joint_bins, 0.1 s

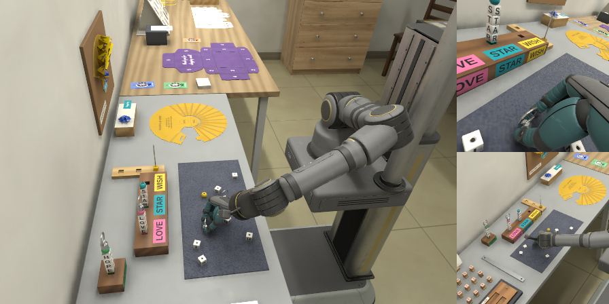R joints -92 66 -66 90 15 50 122, 488 261 12, 45 13 -88, 27 -96 0, 4, tips 13 27 105, 13 49 105, 5 37 59. Torso joints 458. Camera 546 812 665, -15 -78 -60, -99 15 5

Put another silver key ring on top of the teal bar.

128 126 126 128 127 130 126 0 128 128 128 128 128 128 128 128 128 128
